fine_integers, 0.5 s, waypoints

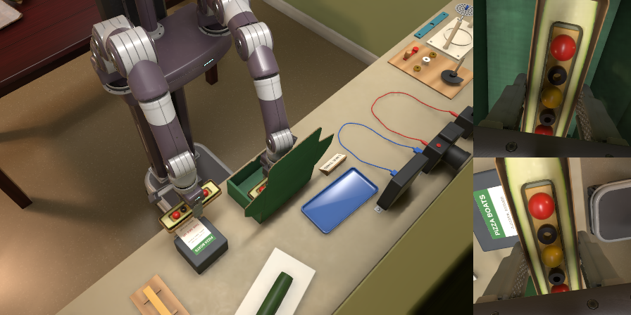R 464 -270 992, 0 0 -100, -100 0 0, 56. L 536 9 900, 0 0 -100, 100 1 0, 56. Base. Camera 935 -500 1985, -42 37 -83, 67 74 -1
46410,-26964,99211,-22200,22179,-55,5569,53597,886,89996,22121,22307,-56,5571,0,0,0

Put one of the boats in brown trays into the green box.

46388,-26976,99256,-22202,22181,-56,5067,53632,945,85860,22172,22180,87,6571,0,2,0
